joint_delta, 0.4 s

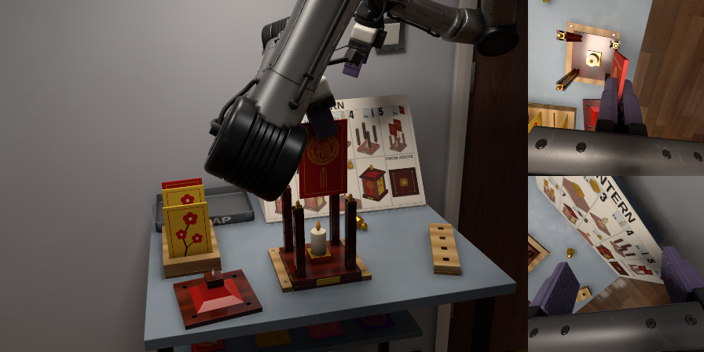R joints 11 44 -33 138 -151 102 32, 364 -240 369, 34 -3 -94, 32 -94 14, 94. L joints 6 39 -46 140 51 -101 119, 208 133 321, -22 -26 -94, -77 64 0, 3. Torso joints 620. Base. Camera -301 895 593, 61 -70 -36, -77 -64 -6

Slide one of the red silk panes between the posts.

L491501496485492518486497 B500500500
